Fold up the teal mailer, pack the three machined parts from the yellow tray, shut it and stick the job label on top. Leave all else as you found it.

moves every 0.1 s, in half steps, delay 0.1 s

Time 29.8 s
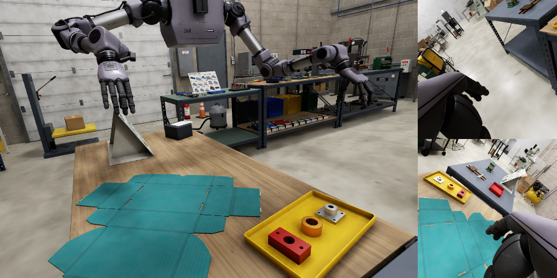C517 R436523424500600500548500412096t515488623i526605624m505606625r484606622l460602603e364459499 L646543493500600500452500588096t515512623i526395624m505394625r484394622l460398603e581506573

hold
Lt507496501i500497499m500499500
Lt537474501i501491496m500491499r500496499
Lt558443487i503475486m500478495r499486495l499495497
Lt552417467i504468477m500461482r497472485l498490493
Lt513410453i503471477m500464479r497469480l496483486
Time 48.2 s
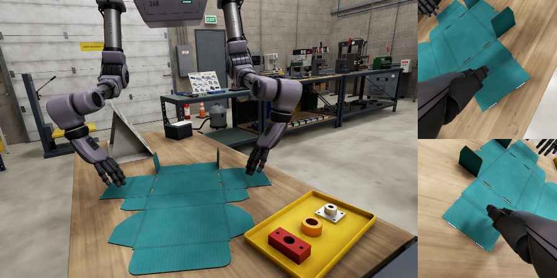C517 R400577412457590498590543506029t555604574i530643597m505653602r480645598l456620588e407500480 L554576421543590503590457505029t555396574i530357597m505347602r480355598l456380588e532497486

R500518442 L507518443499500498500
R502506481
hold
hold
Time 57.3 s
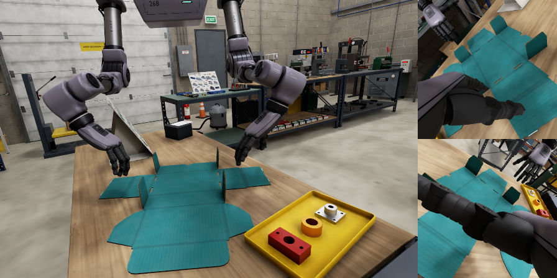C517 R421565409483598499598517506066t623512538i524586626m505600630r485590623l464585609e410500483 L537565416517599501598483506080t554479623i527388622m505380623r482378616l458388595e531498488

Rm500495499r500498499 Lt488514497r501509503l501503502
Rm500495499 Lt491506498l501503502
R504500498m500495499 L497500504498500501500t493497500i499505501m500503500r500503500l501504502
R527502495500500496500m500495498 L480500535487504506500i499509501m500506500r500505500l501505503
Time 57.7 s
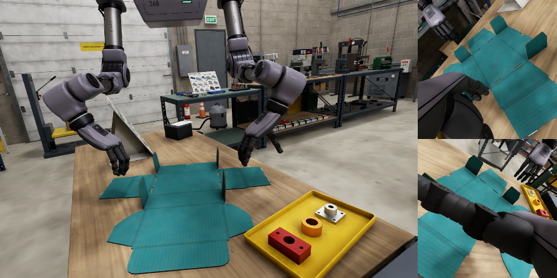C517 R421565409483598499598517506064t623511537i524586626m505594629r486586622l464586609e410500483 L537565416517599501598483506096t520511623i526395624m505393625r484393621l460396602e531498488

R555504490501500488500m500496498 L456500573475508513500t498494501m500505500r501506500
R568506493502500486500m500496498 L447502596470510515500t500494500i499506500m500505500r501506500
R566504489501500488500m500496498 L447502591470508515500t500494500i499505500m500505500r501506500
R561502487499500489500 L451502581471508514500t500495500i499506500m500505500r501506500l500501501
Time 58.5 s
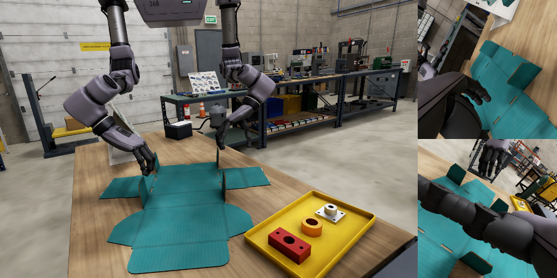C517 R445567406497600500600503506059t623511537i524586626m505585625r486586621l464586609e423498477 L517565446498593463600502500073t515497624i524412625m505406625r485408621l461403606e524499537

R536502491499500494500 L465504556481502512500t500495500m500505500r501506500l501504502
R529502495500500496500 L471502548485502510500t500495500i500505500m500505500r501506500l501504502
R522502495500500496500 L475502544485502510500t500495500i500505500m500505500r500505500l501504502
R514504497 L478502536486502507500t500495500i500505500m500505500r500505500l501504501
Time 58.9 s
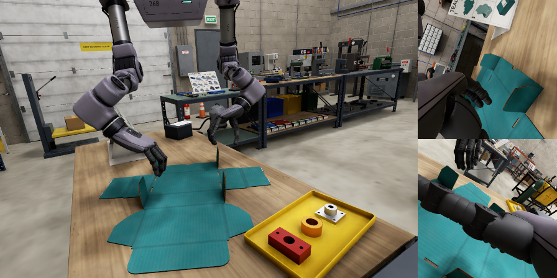C517 R452567404502600500600498506059t623511537i524586626m505585625r486586621l464586609e425497476 L510565456491587452600508498062t515491624i524417625m505411625r486415621l462407608e522495548

R511506499499500498500 L480502532489502505500t500496500i500505500m500505500r500505500l501504501
R504526500 L484500526492500506500t500496500i500505500m500505500r500505500l501504500
R502552499 L488502520494500505500t500496500i500505500m500505500r500505500l500502499
R500574500 L492502515495500503500i500505500m500505500r500505500l500500499
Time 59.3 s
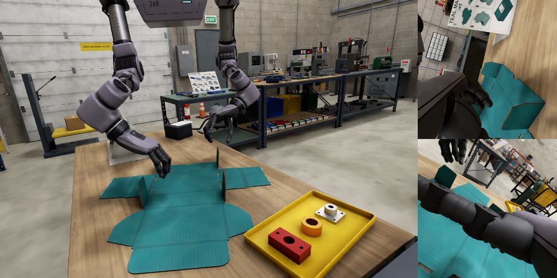C517 R454572404503600500600497506059t623511537i524586626m505585625r486586621l464586609e426496473 L505565463487582444599513496050t515486624i523424625m505418625r486421621l464417611e522491556

R499584498 L495506507496500502500t500497500i500505500m500505500r500505500
R499576498 L497542504t500496500i500505500m500505500r500505500l500502499
R499556498 L500580500i500505500m500505500r500505500l501504500
R500528500 L500562500t500496500i500505500m500505500r500504500l501504500
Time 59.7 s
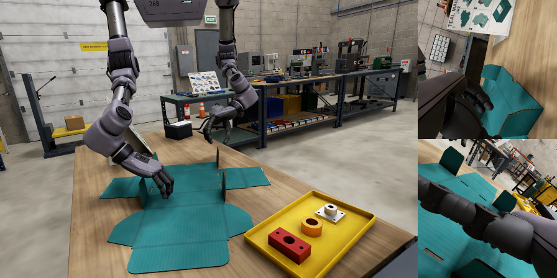C517 R454588404503600500600497506059t623511537i524586626m505585625r486586621l464586609e425491460 L504572464486581442599514496040t515482624i523430625m505424625r487427621l465418609e522493554

R499512503m500501501 L500522500t500496500i500505500m500505500r500504500l501505500
Ri500499500 L502504504t500496500i500505500m500505500r500504500
Ri500498500m500502502 Lt500496500i500505500m500505500r500504500l501504500
Rm500503502 Lt500496500i500505500m500505500r500504500l501505500
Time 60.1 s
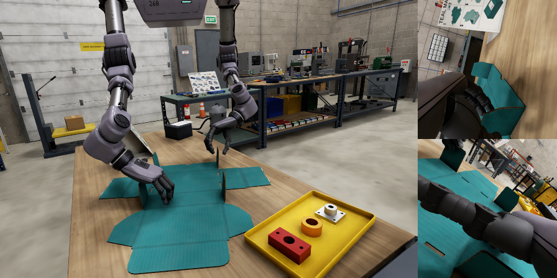C517 R454589403505600500600495506059t623511538i524586625m505585625r486586621l464586609e425490459 L504578464486581442599514496031t515478624i522435625m505429625r487432621l466423609e523493552

Lt500496500i500505500m500505500r500504500l501505500
Rm500504502 Lt500496500i500505500m500505500r500504500l501504500
Rm500505502 Lt500496500i500505500m500505500r500504500l501505500
Lt500496500i499505500m500505500r500504500l501505500
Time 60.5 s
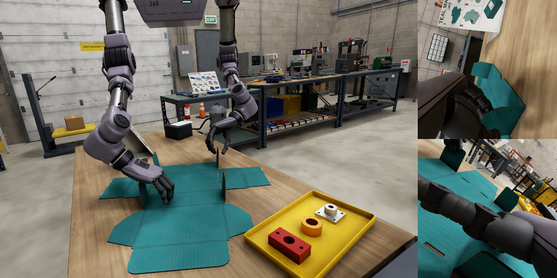C517 R454589403505600500600495506058t623511538i524585625m505584625r486586621l464586609e425490459 L504578464486581443599514496020t515474624i521441625m505435625r488437621l467428609e523493552

Rm500506502 Lt500495500i499505500m500505500r500504500l501505500
Lt500495500i499505500m500505500r500504500l501505500
Ri500498501m500507502 Lt500495500m500506500r500504500l501505500
Lt500495500m500506500r500504500l501505500
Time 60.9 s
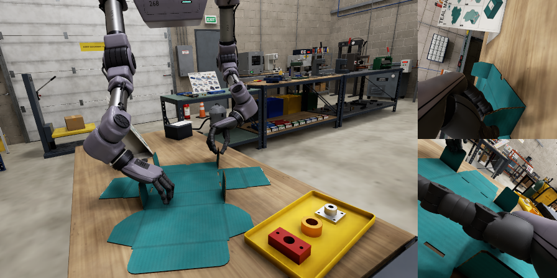C517 R454589403505600500600495506058t623512538i524586625m505584625r486586621l464586609e425490459 L504577464486581443599514496008t515468624i521448626m505442626r488442621l468435609e523493552

R498510505502502504500m500507502 Lt500495500m500506500r500504500l501505500
Rm500508502 Lt500499500i500502500m500502500r500505500l501505500
Ri500497500 Lt501487496i499509497m500503498r501507500l502507500
Ri500496499 Lt502476489i499517492m500505496r501507500l502509500
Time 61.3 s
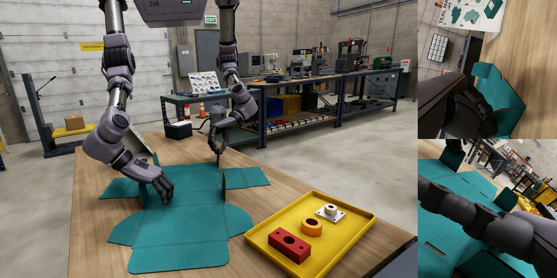C517 R454589403506600500600494506059t623512538i524586626m505585625r486586621l464586609e425490459 L504577464486581443599514496001t515464625i521448626m505448626r489446621l469440609e523493552

Ri500498499 Lt504468483i498520490m500507495l502510500
Rm500508501 Lt504469484i498520490r500505498
Ri500500499 Lt504469485i498522490m500507497r501507497
Ri500501500 L502496495512500501500
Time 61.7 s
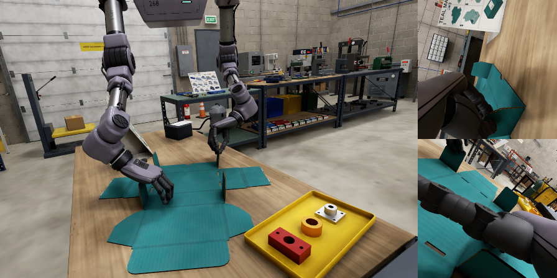C517 R454589403506600500600494506058t623512538i524584625m505586625r486586621l464586609e425490459 L504578464486581443599514496000t515461623i521449626m505449624r489450623l471451610e523493552

Ri500502500m500506502 L503492483528500502500i498522489
Ri500503501m500504502 L503488474534500501500t505468484
Ri500502501m500503502 L503488474534500501500
Ri500501501m500501502 L503490474534500501500
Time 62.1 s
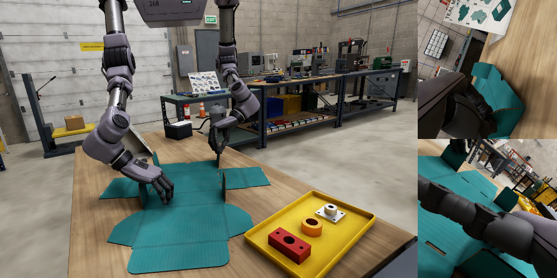C517 R454589403506600500600494506059t623512538i524585625m505586625r486586621l464586609e425490459 L504576461484590459599516498000t515462624i521450625m505450624r489452622l472452610e521497545

Ri500502501m500500502 L503492474534500501500
Ri500503501m500500502 L501494475531500500500
Ri500504500 L499494476530498501500
Ri501506500 L500496478528498502500
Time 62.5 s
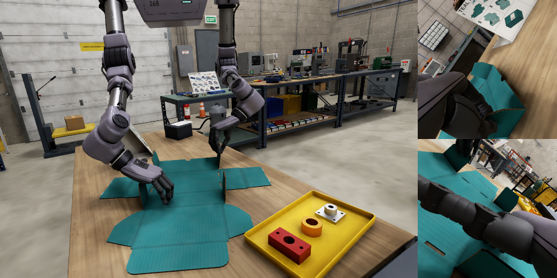C517 R454589403506600500600494506058t623512538i524584626m505585626r486586621l464586609e425490459 L505575458484596479599517501000t515462624i521450625m505450624r489452622l472452610e520499536

Ri501507499 L503498479527500500500
Ri500503499m500502501 L500498478525500501500
Ri500498499m500504501 L500500478525498501500
Ri500496500m500505501 L500500478525498501500
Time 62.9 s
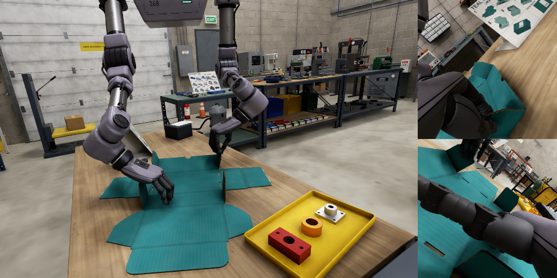C517 R454589403506600500600494506061t623512538i524590625m505584625r486586621l464586609e425490459 L505574454483598498598517505000t515462624i521450625m505450624r489451622l472452610e520502525

Rm500506502 L500502473523500502500
Ri500498500m500505502 L499504471523500502500
Ri500495500m500504502 L500504469521500501500i498521490m500505497r501507496
Ri499494500 L500510464520500499500
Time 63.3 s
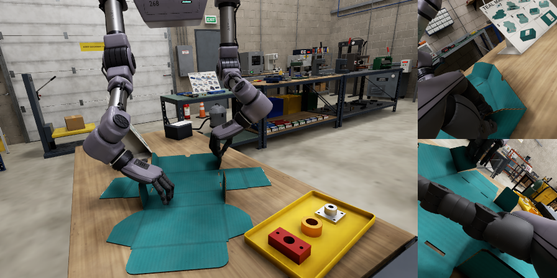C517 R454589403506600500600494505060t623511537i524587625m505585625r486586621l464586609e425490459 L505574449481597518598517508000t515462624i521450625m505450624r489451622l472452610e521502510

R500510509i499493501m500503502 L501516457518498500500
Rm500503502 L500522455516498501500
L501528462513498500500m500506497r500504498
Rm500505502 L500528469512500501500
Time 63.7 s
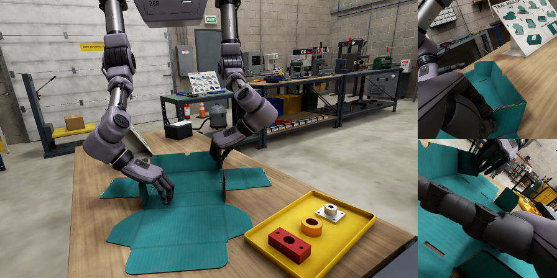C517 R455589403506600500600494505058t623511537i524585626m505584625r486586621l464586609e425490459 L505577442481594529598517510000t516462624i521450625m505450624r489455620l472452610e523501497

Ri500496500m500506502 L502526477509500500500
R495500516501500502500i500497499m500508501 L502518486504500500500t503469485
R494482528501500497500i500498499m500509501
R495466538501500493500i500503499
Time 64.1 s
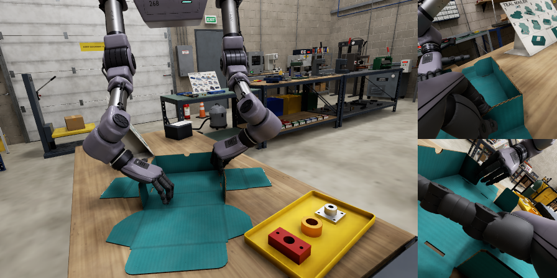C517 R454589404506600500600494505058t623511537i524581626m505588627r486586621l464586609e424491461 L506581437480591537598516512000t516461624i521450626m505449625r490457619l472452610e524497483

R494458546500500487500i500504500m500497499
R494472550502500481500m500494499
R497488551503500479500m500494499
R499498552503500474500
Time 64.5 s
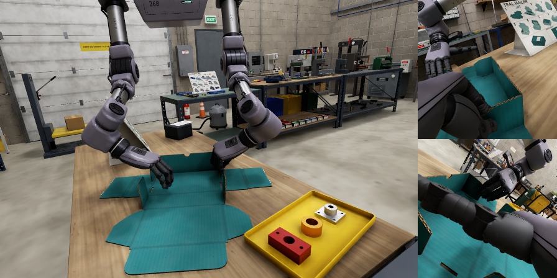C517 R453582414518598501598482505060t623511537i524585625m505588626r486586621l464586609e419499480 L506581437481591537598516512000t516461624i521450626m505449625r490457619l472452610e524496483

R500504558501498470500
R499506561501498470500m500499500
R499506561502500472500
R499508556502500477500
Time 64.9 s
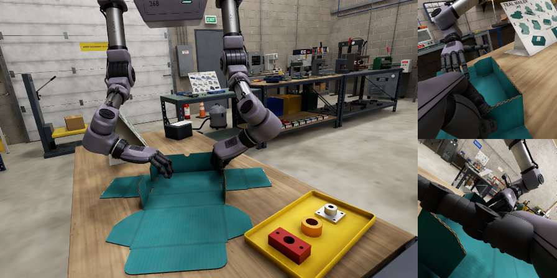C517 R454582425535594502593465506059t623511537i524585625m505586625r486586621l464586609e413501486 L506581437481591537598516512000t516461624i521450626m505449625r490457619l472452610e524496483

R497512553501500484500
R498526546502500490500 Lt502470485i498522489m500507496
R497546544
R500550527
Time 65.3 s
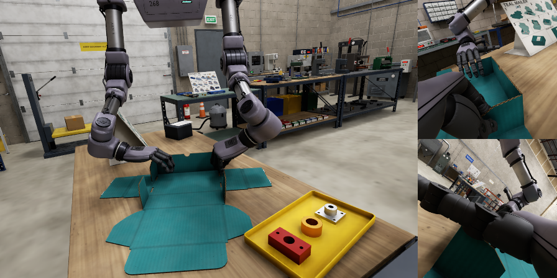C517 R454585437547588503588453505059t623511537i524585625m505586625r486586621l464586609e409502492 L506581437481591537598516512000t516461623i521450626m505449625r490457619l472452610e524496483

R500546513
R499530503
R498514501
hold
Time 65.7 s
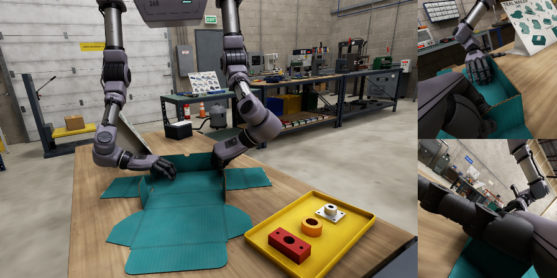C517 R453593440547588503588453505059t623511537i524585625m505586625r486586621l464586609e410501485 L505581437481591536598516512000t515461623i521449626m505449625r490457619l472452610e524496483

Lt503471486m500508495
Rm500498500 Lt503475489i498521490m500507496
Rm500497500 Lt501488495i499510496m500503498
L504498500500502500500t500500499i500499500m500499500
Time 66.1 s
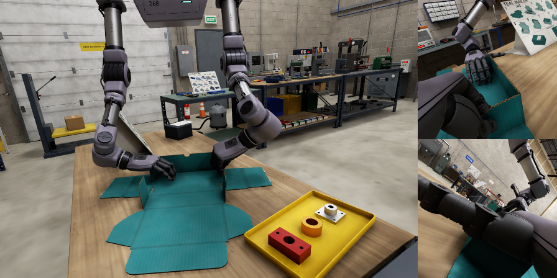C517 R453594440547588503588453505059t623511537i524585625m505586625r486586621l464586609e410501485 L505581437480591536598516512000t515461623i521449626m505449625r490457619l472452610e524496482

Rm500496501 L505496497t500501500r500499500l500499500
Rm500495501 L505494493498504501500m500499500
L505490479491504500500i500500499m500499500r500498500l500498500
L503484462484502499500t500501500i500499500m500498500r500497500l499497500
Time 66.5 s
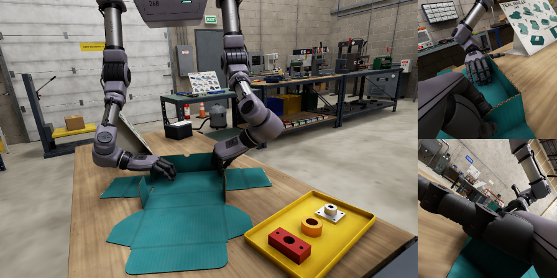C517 R454593440547588503588453505059t623511537i524585625m505586626r486586621l464586609e410501485 L506581436481591536598517510001t515464624i521447626m505448625r489456619l472451609e525496481

Rm500496500 L503480447475500499500t500505500i501494500m500493500r499492501l499496500
L501482435469500500500t500509500i501486500m500490500r499487502l498488500
Rm500497499 L500488437473500500500t500511500i501485500m500488500r499484502l497486500
L501494439478498500500t500512500i501487499m500488500r498482501l496483500
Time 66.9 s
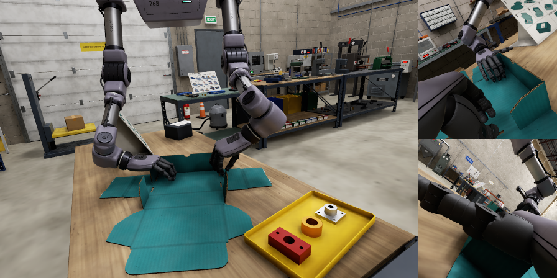C517 R454593440547588503588453505059t623511537i524585625m505585626r486586621l464586609e410501484 L507577422482597518598517506015t515469624i522439626m505440625r489446620l470444609e525495480

Rm500497499 L501498444482498500500t500511501i501491500m500489501r499488501l498490500
L501500448484500499500t500506501r499489501l498491500
L501500448487500500500m500496500l499494500
Rm500498500 L502502450491500500500t500499500
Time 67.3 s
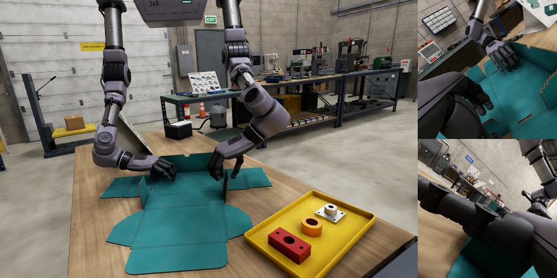C517 R454594440547588503588453505059t623511537i524585625m505585625r486586621l464586609e410501484 L507577409482598504598518504038t515481625i523427626m505428626r487430622l467429610e526491472

L503500465495500498500
Rm500498501 L500498487
L499502503
hold
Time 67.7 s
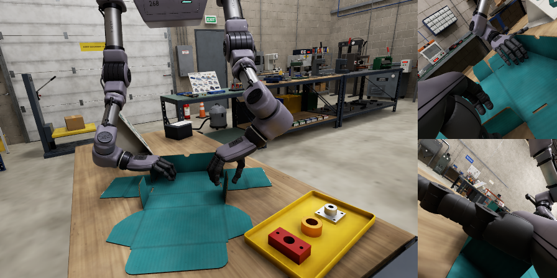C517 R453594440547588503588453505059t623511537i524585625m505586625r486586621l464586609e410501485 L507576403483598501598517504038t515480625i523427626m505427625r487427622l466426610e527484461

Rm500498501
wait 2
Rm500499501
L500502504
hold
Rm500499500
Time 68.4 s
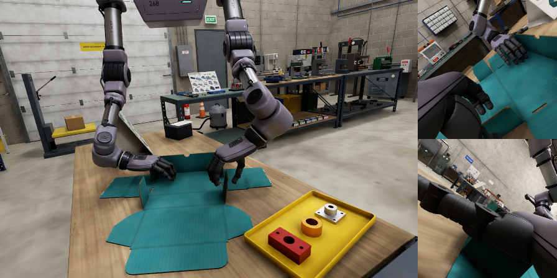C517 R453593440547588503588453505059t623511537i524585625m505585626r486586621l464586609e410501485 L507577403483598501598517504038t515480625i523427626m505427625r487427622l466426610e527485462

hold
Rm500500499
Lt500497500i500504500m500502500r500503500l500502500
Lt500494500i499507500m500505500r501506500l501504500
Ll501504500
Rm500499501 Lt500495500i499507499m500505500r501506500l501505500
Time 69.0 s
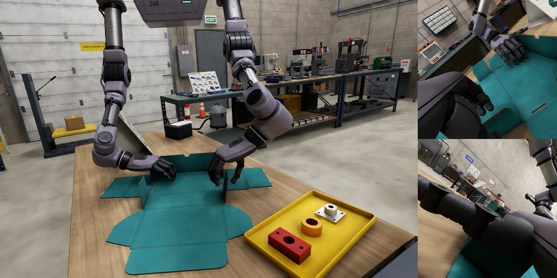C517 R453594440546589503588453505059t623511537i524585625m505586625r486586621l464586609e410501485 L507577403483598501598517504028t515475625i522433626m505431625r487432622l467429610e527485462

Lt500495500i499507499m500505500r501506500l501505500
Rm500498502 Lm500505500r501506500l501505500
Lt500495500i500504500m500505500r501506500l501505500
Rm500498502 Lt500496500i500504500m500505500r501506500l501506500
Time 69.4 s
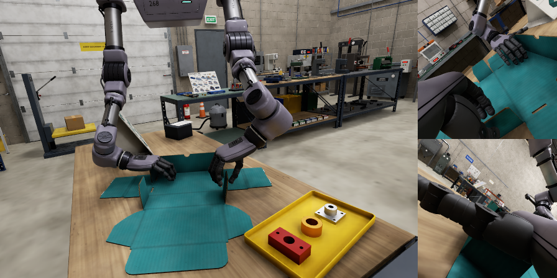C517 R453594440547588503588453505059t623511537i524585625m505586625r486586621l464586609e410501485 L507577403483598501598517504018t515471625i522439625m505436625r488438622l468434610e527485462

Lt500495500i500504500m500505500r501506499l501506500
Rm500498501 Lt500495500i500504500m500505500r501506499l501506500
Rm500498500 Lt500495500i500504500m500505500r501506500l501506500
Rm500498499 Lt500495500i500504500m500505500l501506500
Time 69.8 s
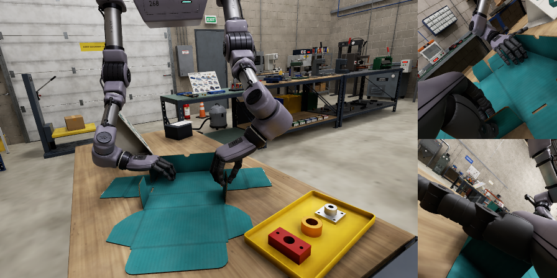C517 R453593440547588503588453505059t623511537i524585625m505586626r486586621l464586609e410501484 L507577403483598501598517504006t515465625i521444625m505442625r489446622l470442610e527485462

Rm500498498 Lt500495500i500505500m500505500r500503500l501506500
Rm500498498 Lt500495500i500504500m500505500
Rm500498498 Lt500496499i500501500m500500499r500502500l501504500
Rm500499499 Lt502483493i499507496m500503498r500502500
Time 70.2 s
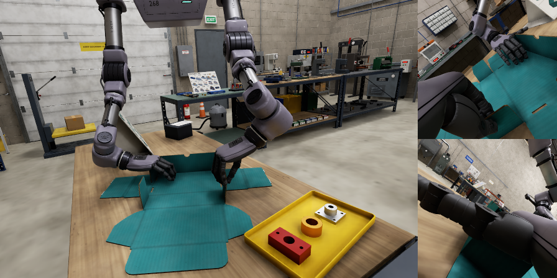C517 R453594440547588503588453505058t623511537i524585625m505585624r486586621l464586609e410501484 L507577403483598501598517504000t515462625i521447626m505447626r489449622l471448610e527485462

Rm500500501 Lt503471486i499514493m500506496
Rm500502502 Lt504467482i499518491m500509495r500506497
Rm500501503 Lt504469483
Li498519491m500510495
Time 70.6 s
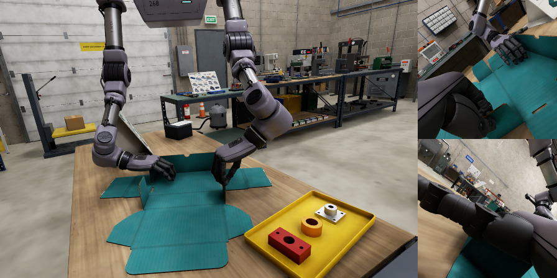C517 R453594440547588503588453505059t623511537i524585625m505585625r486586621l464586609e410501485 L507577403483598501598517503000t515458624i521446625m505446625r489450622l471450610e527485462

Rm500500502 L502500504496500500500t505470484
Rm500499502 L502500513485500501500
Rm500499501 L502498521475500499500
L501496524472500498500
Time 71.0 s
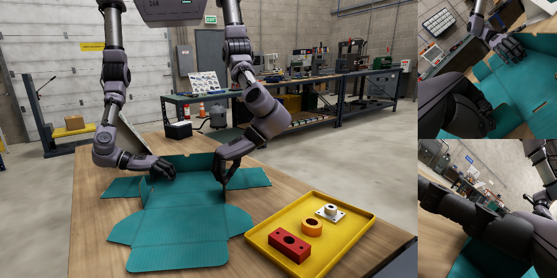C517 R453593440547588503588453505059t623511537i524585625m505586626r486586621l464586609e410501485 L507577404483598494598518502000t515458623i521447625m505446625r489450622l471450610e526489468

Rm500498499 L500498522473500500500
Rm500497498 L501498520476500501500
L500498522476500501500
Rm500496498 L500498522473500500500
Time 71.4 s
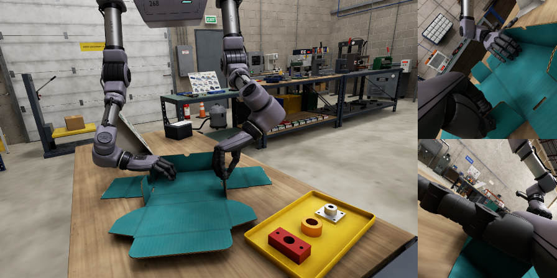C517 R453594440547588503588453505059t623511537i524585625m505586625r486586621l464586609e410501484 L507575407483595475599517498000t515458623i521446625m505446625r489451621l471450610e524497485

L500498522473500500500
L501498524471500501500
Rm500498501 L499500525469500500500
Rm500498502 L499502525469500500500
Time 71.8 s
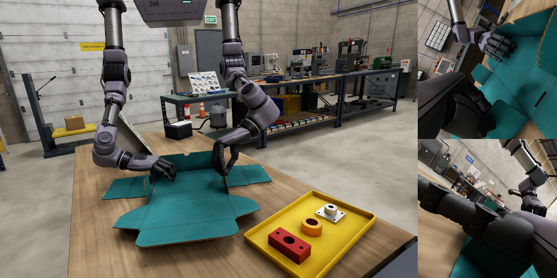C517 R454594440547588503588453505059t623511537i524585625m505585624r486586621l464586609e410501485 L507575411484588455599516495000t515458623i521446625m505446625r489455619l471450610e524501498

Rm500497503 L499504525469500500500
L500506527469500500500
Rm500497503 L499506530469500500500t505471485i498521490m500511494
Rm500497501 L497510535470500499500
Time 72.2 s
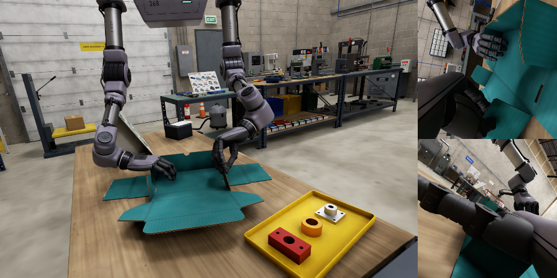C517 R454593440547588503588453505059t623511537i524585625m505586626r486586621l464586609e410501485 L507575415485575436599513493000t515458623i521446625m505445626r489455619l471450610e525502510

L497516544475502499500
Rm500496498 L498524550487502500500
Rm500497498 L499534552
Rm500498498 L499544552t506470484i498519491m500510495r500499501
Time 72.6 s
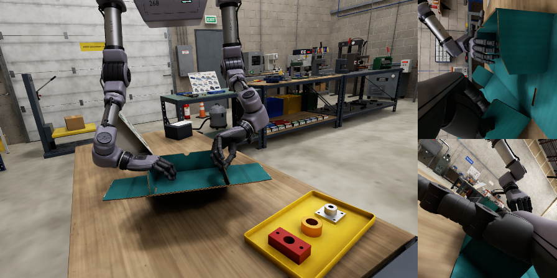C517 R454594439547588503588453505059t623511537i524585625m505585625r486586621l464586609e410500484 L507575420486563424599511491000t513457623i521446626m505445626r489455619l471450610e526502521

Rm500498498 L500554558
Rm500499498 L502564562
Rm500499499 L503572563r500498501
R499504516m500501501 L499504516502500499500
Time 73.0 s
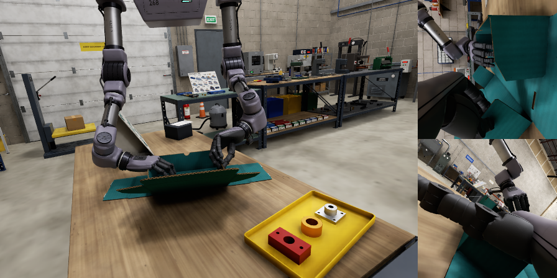C517 R454594438547588502588453505058t623511537i524585625m505584623r486586621l464586609e410500485 L506575422486559421599512491000t513456623i521444626m505444626r489453618l471450610e526502523

Lm500511494r500498502
Rm500501502
Rm500501502 L498504496r500499501
Rm500500502 L498504501503502501500
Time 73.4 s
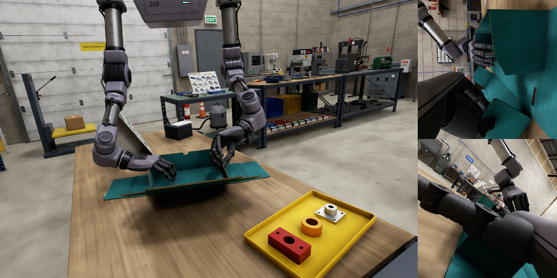C517 R454594440547588503588453505059t623511537i524585625m505586625r486586621l464586609e410501486 L506575423487560421599511492000t513457623i521445626m505444626r489453619l471450610e526502524

R500504504500500500500m500500502 Lr500501500
R500506504m500499501 Lt503484493i499510496m500505497
R500510504m500498500 Lt500499500i500501500m500501500r500499500
R500512504m500497499 Lt500501500i500499500m500499500l500499500
R500514504m500496499 Lr500498500
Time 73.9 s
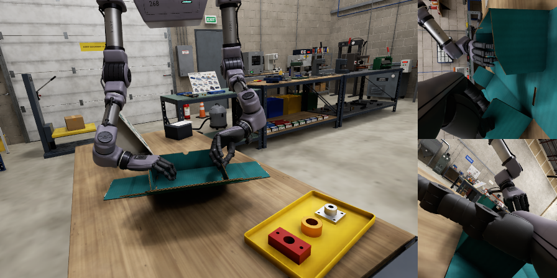C517 R454594440547588502588453505060t623511537i524585625m505587626r486586621l464586609e410501485 L506575423486560421599511492000t513457623i521444626m505444626r489454619l471450610e526502524

R500516504m500495498 L500502504503500501500t500500499i500500499m500499499r500498500l500498500
Rm500494498 L502502504507498501500t500500499i500500499m500499499r500497500l500498500
Rm500493499 L501500502514496502500t500504500i500496500m500495500r499492501l499496500
Rm500492500 L503498501521494503500t501511501i501492500m500492499r499485502l498492500
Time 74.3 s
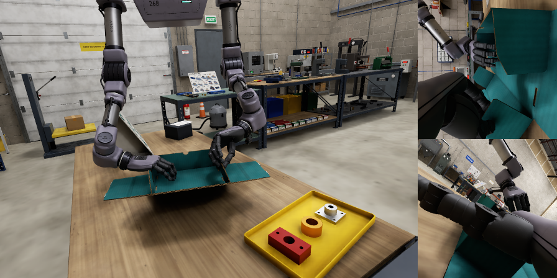C517 R454594440547588503588453505060t623511537i524585625m505587624r486586621l464586609e410501484 L506575423487562422599512492002t513459623i521442626m505442626r489453619l471448610e526502523

Ri500500501m500491501 L504498500529494504500t502514501i501488499m500489498r498479502l496482500
Rm500492502 L505498497533492504500t502514501i501486498m500488498r498475502l497486500
Rm500493502 L507498496533492504500t501513501i501486498m500486498r498478502l497485500
Ri500499500m500493502 L506496495532494502500i501492500m500491500r499486501l498491500
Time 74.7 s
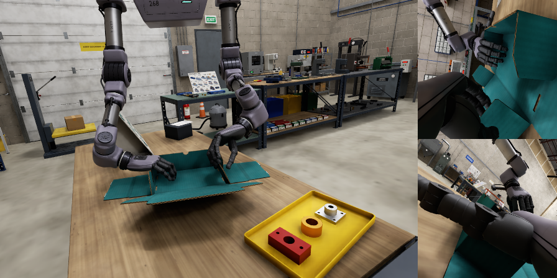C517 R454594440547588502588453505059t623511537i524586626m505586625r486586621l464586609e410501485 L507575423488576436599516500027t515472624i523430625m505430625r487433620l468433610e524502521

L505496493530496503500t500506500i500499501m500498501r500498501
R499516507 L502498495530496503500i500503501m500503501r500503501
Ri500500499m500499499 L504498494530496501500
L503498492530498501500
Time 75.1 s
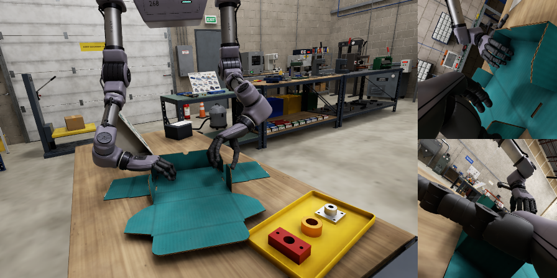C517 R454594440548588502588452505059t623511537i524585626m505586626r486586621l464586609e410501484 L508574422488588455598517508043t515481624i523423625m505423625r486422622l466424610e523502515

Rm500499498 L504498494530498503500
Rm500498499 L504498494530498503500
Ri500499501m500496500 L504500494533500504500
Rm500494501 L504500491533500504500
